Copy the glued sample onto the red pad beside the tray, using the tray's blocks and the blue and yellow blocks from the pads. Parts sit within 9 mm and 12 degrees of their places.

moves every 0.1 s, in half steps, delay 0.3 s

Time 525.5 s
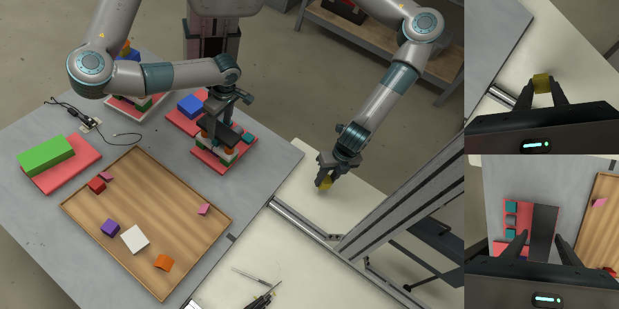C555 R514716423501600500438500421073e434637398 L609739390500600500599500516038e645621448

R410490415500496500500
R400508405500494500500
R398520401500494500500
R398528401500494500482
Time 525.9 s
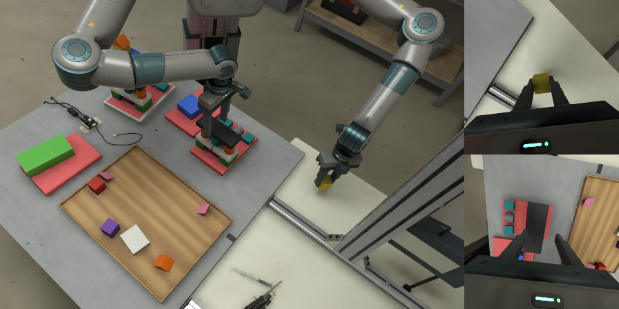C555 R511708419501600500439500421073e427629398 L609740390500600500599500516038e645621448

R398532403498494500500
R398534403498494500500
R400534403498494500500e442494532
R400534403498494500500
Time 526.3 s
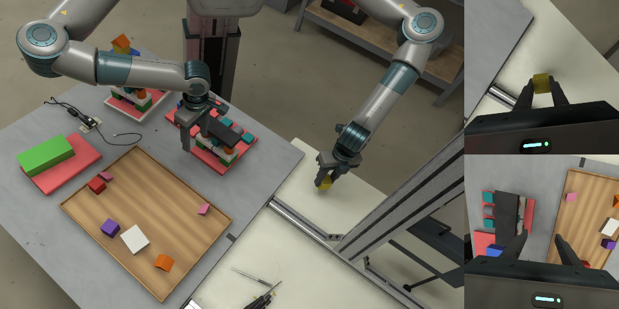C555 R494710402501600501442501419073e410627403 L609739390500600500599500516038e645621448

R400532403498494500500
R400534403498492500500
R400534403
R400534403498494500500
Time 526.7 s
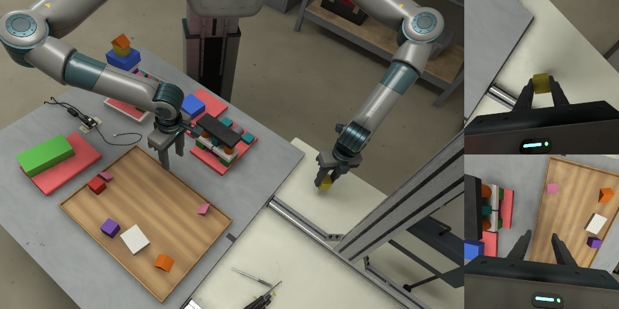C555 R478716386501600501444501417055e398626409 L609739390500600500599500516038e645621448

R400534403498494500500
R400534405498492500500
R403536408
R409536412498494502500e521516489
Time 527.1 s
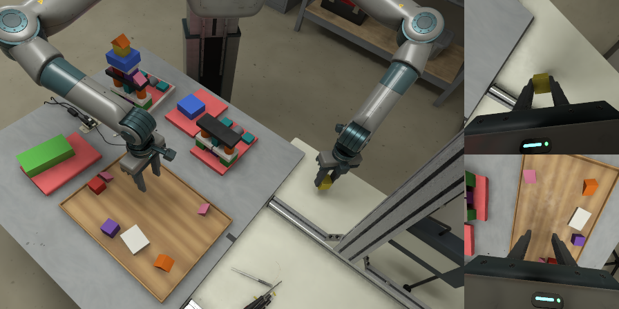C555 R461721370501600501448501415055e393627413 L609739390500600500599500516038e645621448

R421536422e524514487
R434534434
R451532452498498500500
R465526468
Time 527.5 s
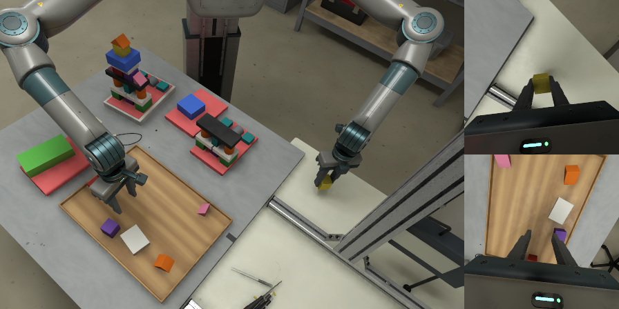C555 R446728354501600501451501413055e392629414 L609739390500600500599500516038e645621448

R481516482
R491508493
hold
hold
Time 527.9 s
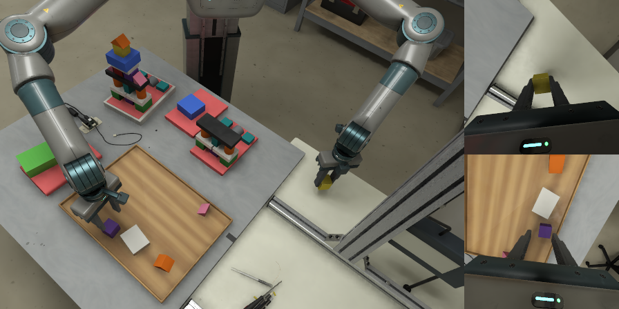C555 R436733345501600501452501412055e396632412 L609739390500600500599500516038e645621448

hold
hold
hold
R503496504
